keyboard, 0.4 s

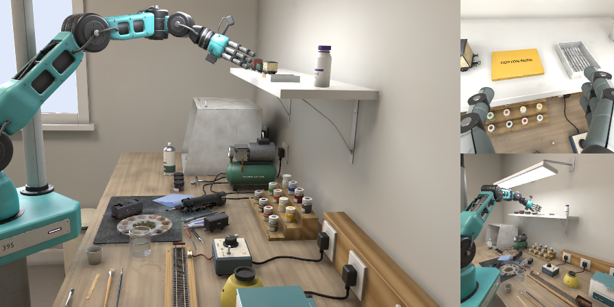R 54 48 1315, 89 44 -12, -6 -15 -99, 99, tips 0 -57 122, 19 56 124, 0 56 124, -19 56 124. Camera 565, 1 24 97, 100 -3 0

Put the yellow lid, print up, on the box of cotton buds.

> d48 f15 w19 k1 q9 l3 x14 thumb 0 9 2 index 0 -4 1 middle 0 -4 1 ring 0 -4 1
